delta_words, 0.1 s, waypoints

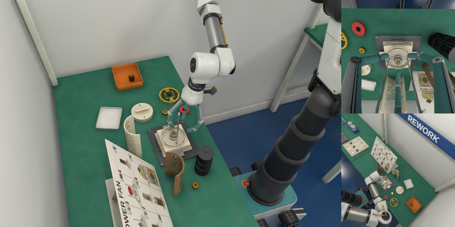R 68 860 645, -18 98 -7, -17 -10 -98, 59, tips 0 -36 200, 31 18 199, -32 18 199. Base. Camera 979, 2 78 63, 100 -3 0

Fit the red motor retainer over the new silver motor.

R right 39 down 12 away 59 tipaway 0 open 1t500499500i499500500m500500500 B500500500
